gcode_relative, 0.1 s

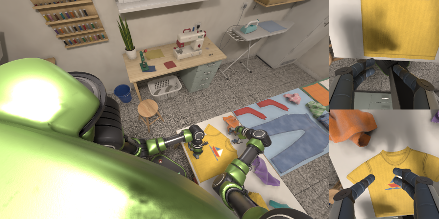R 551 -298 952, 0 0 -100, -67 -75 0, 40, tips 0 -29 146, 12 27 147, -12 27 147. L 306 -77 941, 0 1 -100, -67 -74 0, 39, tips 0 29 146, 12 -28 147, -12 -28 147. Base. Head 31 61. Camera 92 33 1794, 42 25 -87, 51 -86 0

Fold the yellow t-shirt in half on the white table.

T1 G91 G1 X0.0 Y0.0 Z0.0 A0.0 B0.0 C0.0 S40.1
T2 G91 G1 X0.0 Y0.0 Z0.0 A0.0 B0.0 C0.0 S39.5
M100 (base) 3.2 -1.1 1.0
